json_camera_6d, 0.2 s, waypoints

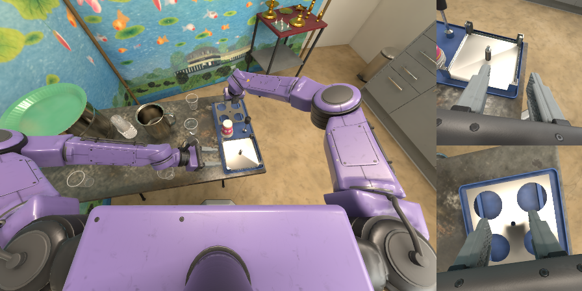R 68 -242 783, -6 5 100, 99 -14 7, 50. L -11 49 589, 84 6 54, 22 87 -44, 50. Base. Head 0 63. Camera 697, 0 -45 -89
{"right": {"position": [0.068, -0.242, 0.783], "rotation": [-0.146, -0.988, 0.039, 0.987, -0.144, 0.068], "gripper": 0.050}, "left": {"position": [-0.011, 0.049, 0.589], "rotation": [0.493, -0.490, -0.719, 0.219, 0.870, -0.442], "gripper": 0.050}, "base": [0.000, 0.000, 0.000], "head": [-0.003, 1.106]}

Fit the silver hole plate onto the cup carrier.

{"right": {"position": [0.068, -0.242, 0.783], "rotation": [-0.146, -0.989, 0.039, 0.987, -0.143, 0.068], "gripper": 0.050}, "left": {"position": [-0.016, 0.068, 0.591], "rotation": [0.494, -0.459, -0.738, 0.160, 0.883, -0.442], "gripper": 0.050}, "base": [0.000, 0.000, 0.000], "head": [-0.003, 1.105]}
